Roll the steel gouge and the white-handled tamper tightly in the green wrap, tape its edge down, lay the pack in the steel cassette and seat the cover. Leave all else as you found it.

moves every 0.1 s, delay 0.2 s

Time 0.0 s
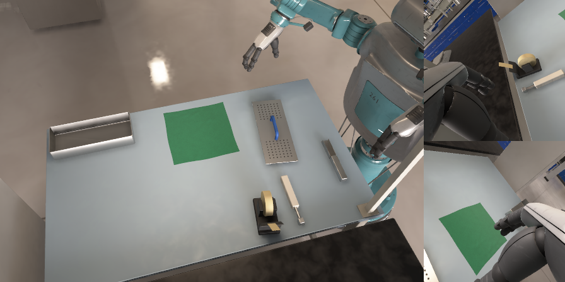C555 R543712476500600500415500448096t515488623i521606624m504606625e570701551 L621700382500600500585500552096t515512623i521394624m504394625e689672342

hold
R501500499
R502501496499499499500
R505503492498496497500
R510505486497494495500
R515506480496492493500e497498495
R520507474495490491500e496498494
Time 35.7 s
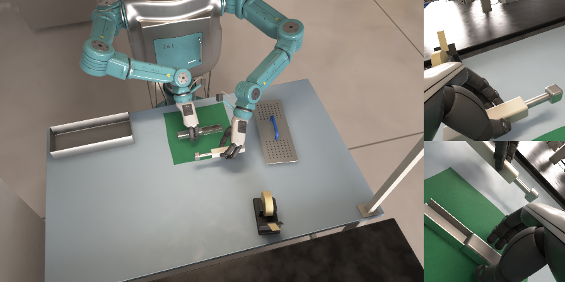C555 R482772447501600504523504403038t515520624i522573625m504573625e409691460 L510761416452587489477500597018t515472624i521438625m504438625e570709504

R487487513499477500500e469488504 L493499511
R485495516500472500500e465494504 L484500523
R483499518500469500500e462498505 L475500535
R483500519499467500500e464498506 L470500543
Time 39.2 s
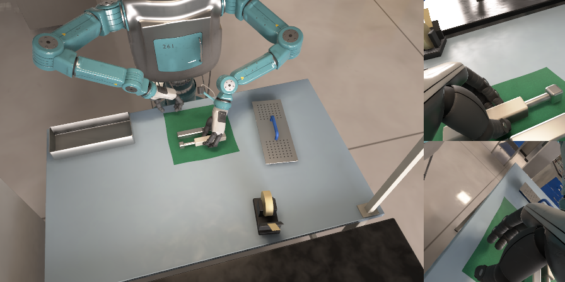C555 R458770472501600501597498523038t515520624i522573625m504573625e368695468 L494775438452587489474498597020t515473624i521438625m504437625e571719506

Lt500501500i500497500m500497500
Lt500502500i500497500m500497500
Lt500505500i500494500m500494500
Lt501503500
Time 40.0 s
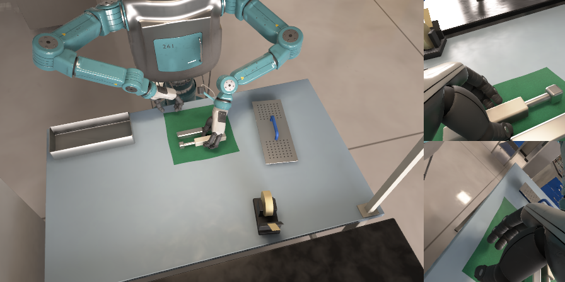C555 R458770472501600501597498523038t515520624i522573625m504573625e368695468 L494775438452587489474498597032t515477624i521430625m504430625e571718506

L501499500
L501496499
L501489497
L502481494
L504481484
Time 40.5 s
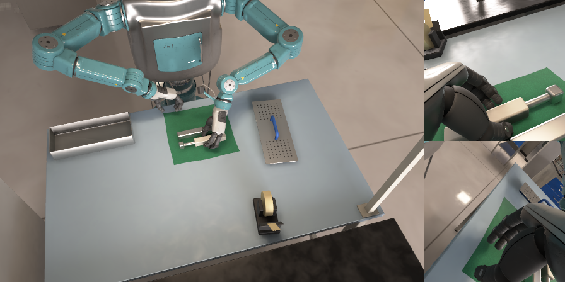C555 R458770472501600501597498523038t515520624i522573625m504573625e368695468 L494774438452587489474497597032t515477624i521430625m504430625e571717506

L507490472
L507504470e490498491
L505516479e491505493
L502519492e495509497
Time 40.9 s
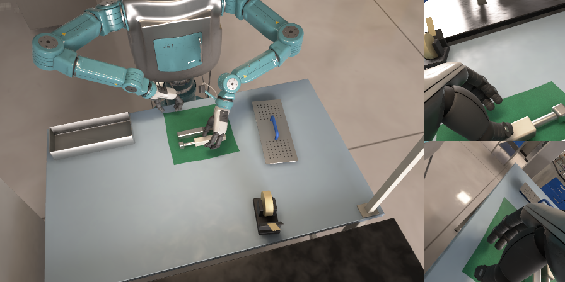C555 R458770472501600500597498523038t515520624i522573625m504573625e368695468 L496769430452587489474497597032t515477624i521430625m504430625e569714504

L499516504
L498509510
L497504513
L497502512
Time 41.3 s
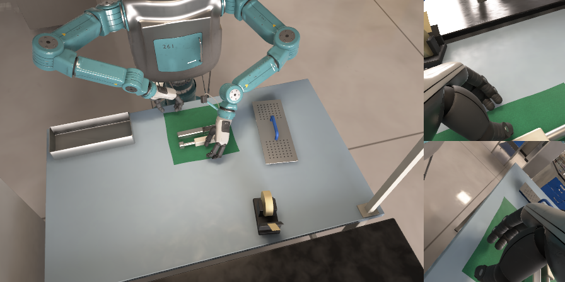C555 R458770472501600500597498523038t515520624i522573625m504573625e368695468 L497775427452587489474498597032t515477624i521430625m504430625e568718503

L497502510
L499502507
L499502504
Lt499500500
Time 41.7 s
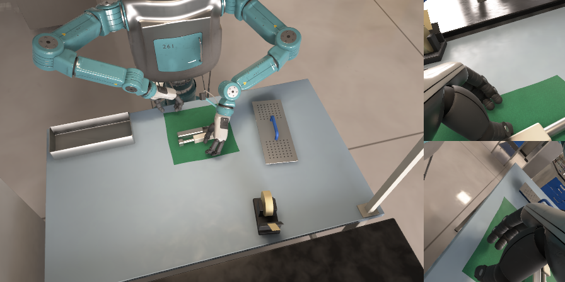C555 R458770472501600501597498523038t515520624i522573625m504573625e368695468 L496775431452587489474498597032t515477624i521430625m504429625e569718505

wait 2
Rt500505500i500495500m500496500 L500498500t500498500i500501500
L500493499t501493499i500505499m500502500
Rm500496500 L500480498t501486497i499509498m500504499
Rt500503499m500499500 L501469500500502500500t501484496i499511497m500506498e504478501
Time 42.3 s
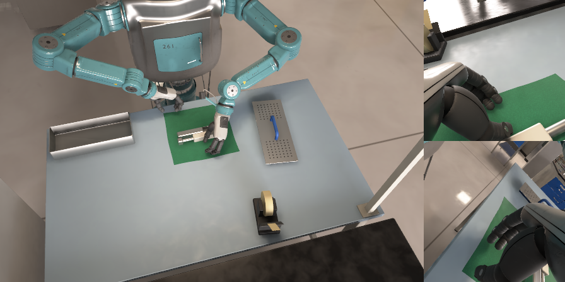C555 R458770472501600501597498523034t515522624i522571625m504572625e368695468 L496775432452587489474498597030t515476624i521430625m504430625e569718505

R501500500t500509498i499494499m500498500 L502465506499507498500t499504501i500497501m500501500
Rt500501500i499499500m500500501 L503470514499513495500t499510502
Rt500505499i499496499m500498500 L504481523499521493500
Rt500495501i500503500m500499500 L504491530498528491500
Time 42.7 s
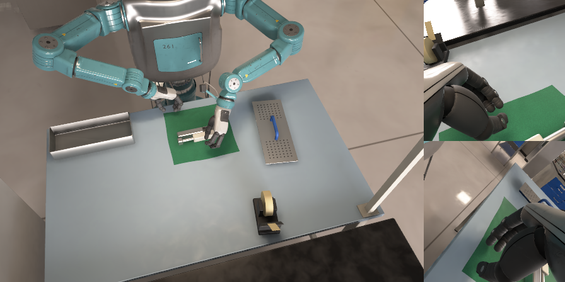C555 R458770472501600501597498523023t515529623i521566625m504569625e368695468 L496763433453588491480499598016t515466623i521437624m504434624e572709506

L505497534497531491500
L505499535497531491500e513486516
Rm500501500 L505500535496531491500
L505500535495531491500
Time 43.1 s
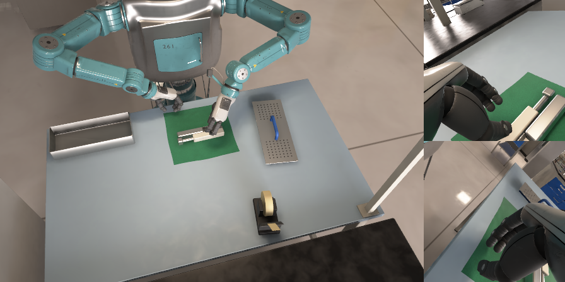C555 R458770472502600501597498523026t515526624i521567625m504568625e368695468 L498759446464593504519503598027t515474624i521432626m504432625e578703513

R500500500 L505500536495531491500
L505500536495531491500
L505500536494532492500
L505501536493532493500
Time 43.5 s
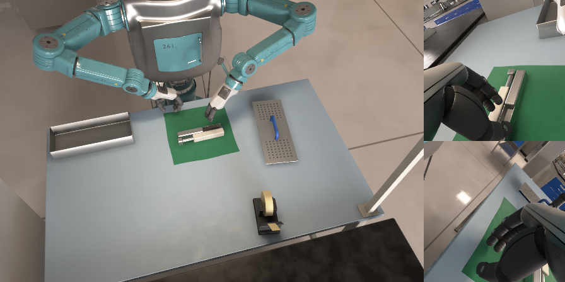C555 R458770472501600501597498523028t515525624i521568625m504569625e368695468 L501759461480598510560504580028t515475624i521432626m504432625e583701519

L505502537493531493500e510502514
L505505536493530494500e506502511
L505514530494525495500
L504523522496519496500
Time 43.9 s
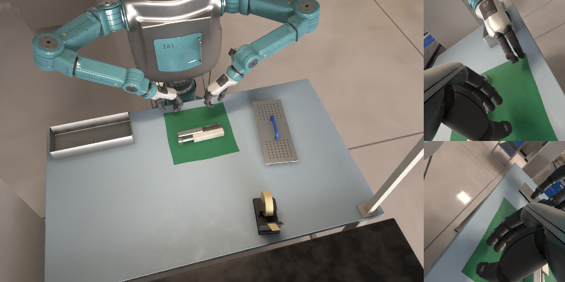C555 R458770472501600501597498523028t515525624i521568625m504569625e368695468 L503760476494600504589503546028t515475624i521432626m504432625e587702525

L502526513498511498500
L501522505
L500513501500501500500
L500505500
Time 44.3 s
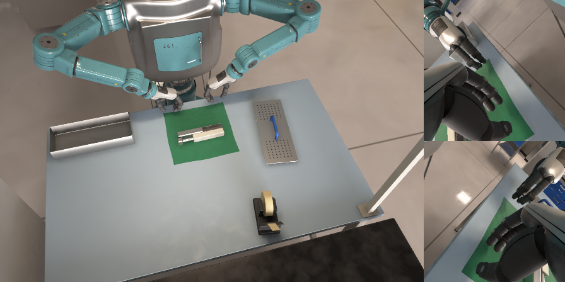C555 R458770472501600501597498523028t515525624i521568625m504569625e368695468 L505769484499600500597501524028t515475624i521432626m504432625e588707526

hold
hold
hold
R500506500 L501505499
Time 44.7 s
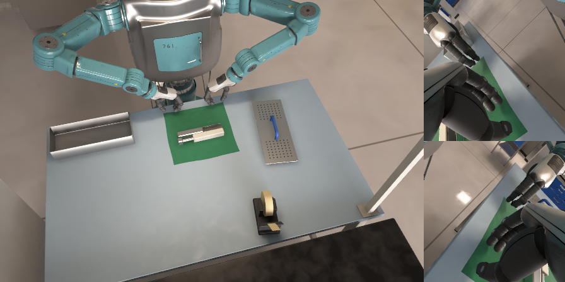C555 R458770472501600501597498523028t515525624i521568625m504569625e368695468 L505771484499600500597501523028t515475624i521432626m504432625e587708526

R500512500 L501510499
R500515500 L501513499
R499514501499500501500e504501497 L500513499
R499510501e506499497 L500510500
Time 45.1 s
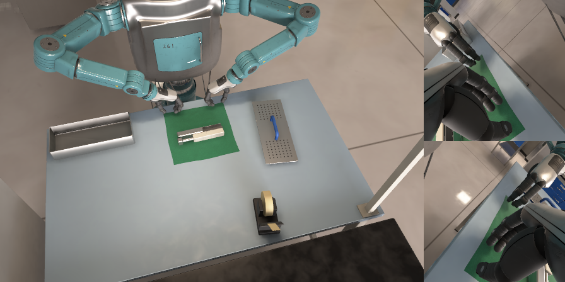C555 R458774472501600501597498523028t515525624i521568625m504569625e369697467 L505774484499600500597501523028t515475624i521432626m504432625e587709526

R500505500 L500506500e499500498
hold
R500502500
R500502500t500501500
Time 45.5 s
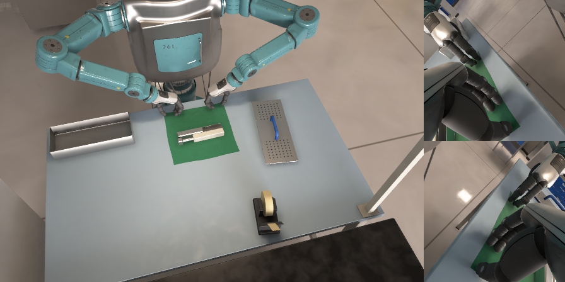C555 R458777472501600499597500524028t515525624i521568625m504569625e371696467 L505777484499600500597501523027t515475624i521432626m504432625e587710525

hold
Ri500501500
Rt500505500i500498500m500498500 Lt500495501i500506500m500504501
R502501500t501510498i500495499m500497499 L499501500t500495500m500504500
Rt501513497i500493499m500496499 L498501499i500506500m500505500
R503501500t501512497i500493499m500496499 L497501499t500494500i500506500m500506500
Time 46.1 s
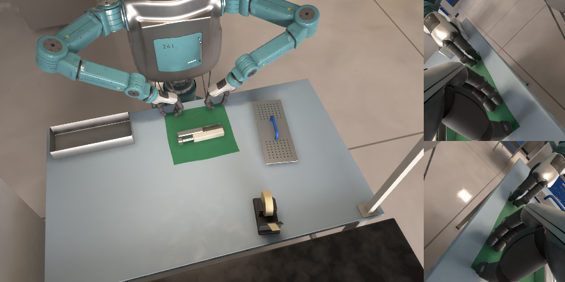C555 R458777472500600499597500524024t515528624i521566625m504567625e371696466 L505777484499600500597501524023t515473625i521435626m504435626e587710525

Ri500495499m500497499 Li500506500
R502501501i500496499m500497500 L498500500t500496500i500506500m500505500
R503501501t500503500i500497499m500497500 L497501500t500494500i500507500m500506500
R503501501 L497501499t500494500i500507500m500506500
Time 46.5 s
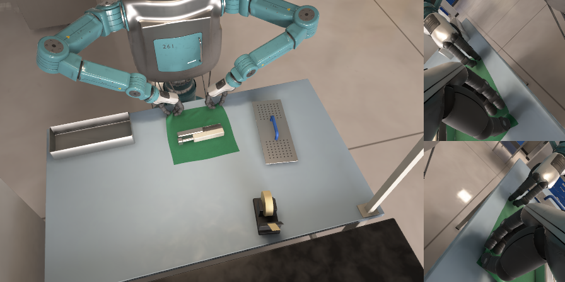C555 R459777473501600500597499523007t517539621i521559623m504563624e372697466 L504777484499600500597501524011t515468625i521442626m504441626e587710524

R502501500t500502500i500498500m500498500 L498501499t500494500i500507500m500506500
R502502500t500503499i500497500m500498500 L498501499t500494499i500507498m500506499
Lt500494499i500506498m500506499
Ri500498500m500499500 L499501500t500495500m500506500
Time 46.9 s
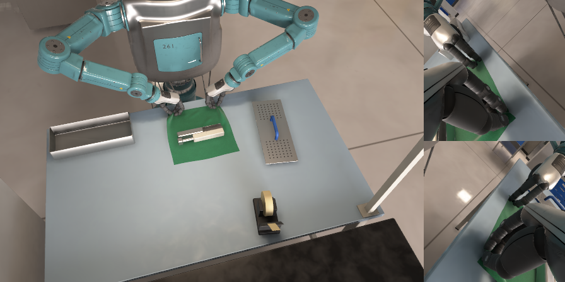C555 R460777473501600500597499523001t517542621i521556623m504559623e373696465 L503777483499600500597501523000t515463625i521449626m504448626e586710523

Rt500503500 Lt501494499i499504499m500501500
Ri500498500m500499501 Lt502488496i499508497m500502498
Rm500499500 Lt502482494i498511496m500504497
Rt500504499i500497500m500498500 Lt503482494
R500502500t500505498i500497499m500498500
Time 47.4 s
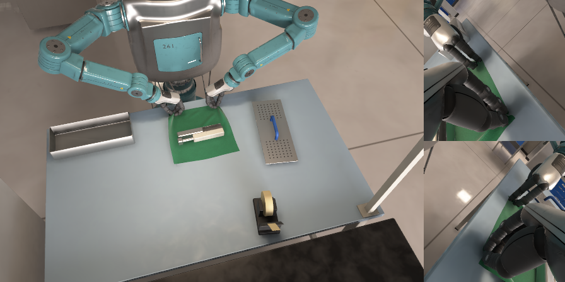C555 R460777473501600500597499523000t516542622i521555623m504558624e373696465 L503776483499600500597501524000t514462625i521451625m504451625e586710523

Lm501504498
Ri500497499m500498500
L500500499
R499500500 L500499499
R499497500 L500496499
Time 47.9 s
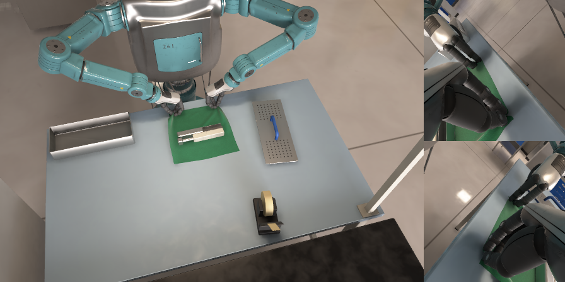C555 R460777473501600500597499523000t516542622i521554623m504555624e373696465 L503776483499600500597501523000t513462625i520451625m504452625e586710523

R500493499 L500492499
R501488497i499496499 L500489498
R503485494 L501487494
R503484491t501505499 L501486491
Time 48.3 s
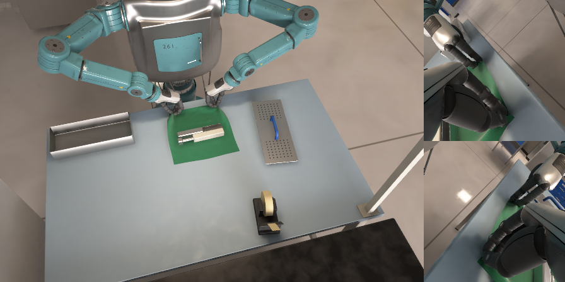C555 R460775473501600500597499524000t516543622i521555624m504555624e373695466 L503774483499600500597501523000t513462625i520451625m504451625e586709523

R503486492m500499500 L501488492
R502490495 L501492495
R502494497t501506498 L500496497
Ri500495498m500499500
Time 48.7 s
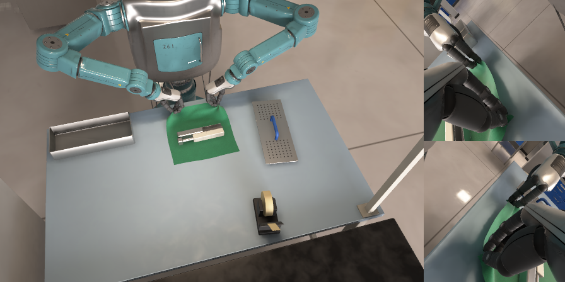C555 R462769470501600500597499523000t515543622i520555624m504555624e372694466 L503769480499600500597501523000t513462625i520451625m504451625e586707523

Rt501506498
hold
Rm500499499
hold
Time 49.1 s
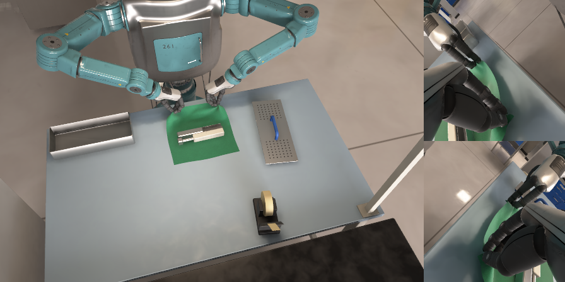C555 R462768469501600500597499523000t516543622i521555624m504554624e372694466 L503769479499600500597501523000t513462625i520452625m504451625e585707523

R500498498501500500500t501506498 L501497498
R501494495m500499500 L502493495501499500500
R503488490502499500500 L503488490502499500500
R504481485503498500500i500494498 L504483485502498500500
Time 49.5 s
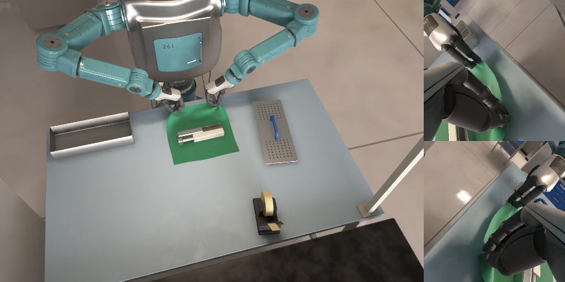C555 R462767468501600500597499523000t516543622i521555624m504554623e372694466 L504767479499600500597501524000t513462625i520452625m504451625e585706523

R506479479504498500500e507499497 L506481480503498501500
R506480476504499501500 L506481477503499501500
R507484474504499501500t501507498 L506485475504499501500e492494489
R507487472503500501500 L507488473503499501500
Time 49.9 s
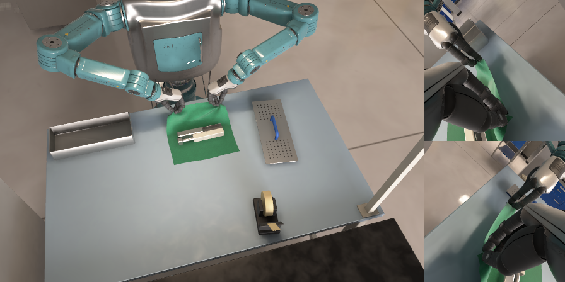C555 R464759461500600505597499526000t516543622i521555624m504554624e374694465 L506760471498600504597501526000t513462625i520452625m504451625e584704520

R508493471503500501500m500499500 L507493472503500501500i500510496
R508497470503500501500 L508498472503500501500
R508503469504500501500i499493498m500498500 L508503471504500501500
R508507469504500501500e524510492 L507506471504500501500
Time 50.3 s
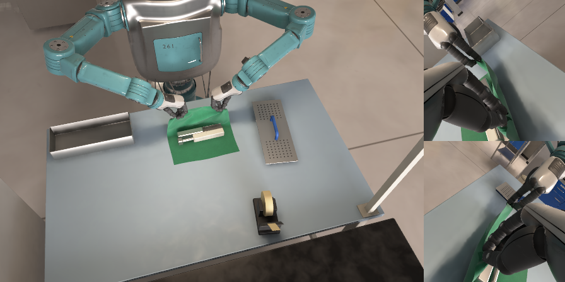C555 R467755449499599511597499526000t516543623i521555624m504553624e381697462 L509756460496599509596501526000t513462625i521453625m504451625e579705514

R508511471503500501500e526511492 L506510473504500500500
R507515474503501501500t501508497e525513493 L507514476503500500500
R506519478i500493497m500498499 L506518479502500500500
R505521482501500500500 L505519483
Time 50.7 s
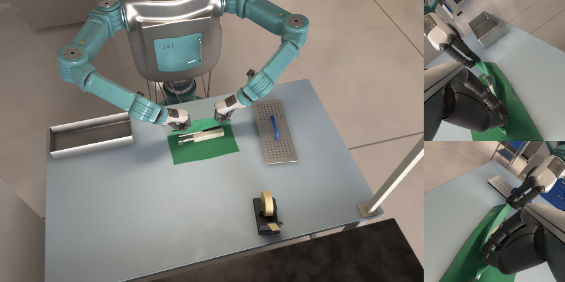C555 R471760437497599516597498526000t516543623i521554625m504552624e392702459 L512760449495599515597501526000t513461625i521453625m504451625e573708507

R503520487 L503518488500499500500
R502517492 L502515493
R501512495 L501512496
R501508497 L500508498e497501497
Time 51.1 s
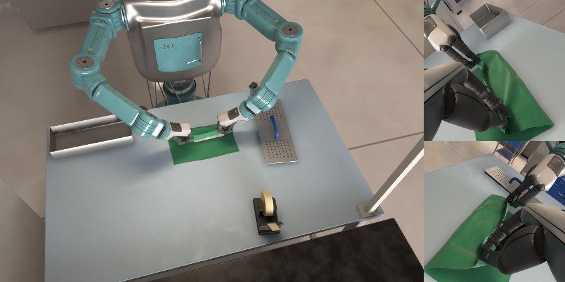C555 R472768431497598518597498526000t516543623i522554625m504551624e398708458 L513768444494598516596501527000t513461625i521453625m504451625e569713503

R500505499i499493498 L500504499
R500502500
L500500500500500500500
hold
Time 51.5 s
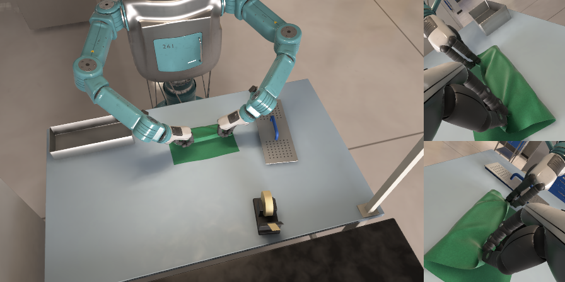C555 R472770431497598517597498526000t516543623i521554625m504551623e399710458 L513770443495599516596501527000t513461625i521453625m504451625e568713503

Rt501509497
Ri499493497
Rt501505498i499496498m500502500 Lt504487496i499505498m500501499
R500500499t500494501i500504500m500509502 L501500499t503499498i500492501m500491500
Rt500484501i500512500m500515502 Lt503510499i500481501m500484501
Rt500482502i500514501m500515502 Lt503513500i500479502m500486500
Lt502514500i500481500m500487500
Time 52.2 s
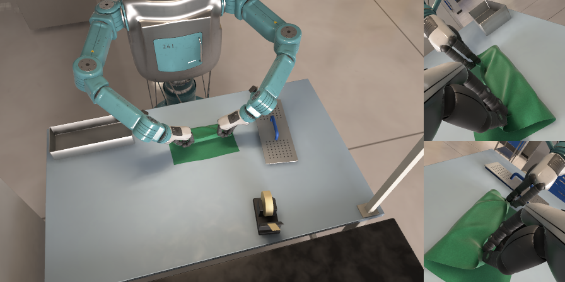C555 R472770430497598517597498526004t515539623i521558625m504558625e399710458 L514770443495599516596501527001t514462624i521448626m504444625e568713503

Ri500505500 Lt500508500i500491499m500494500
Rt500498500i500501500 Lt500503500i500498499m500496500
hold
hold
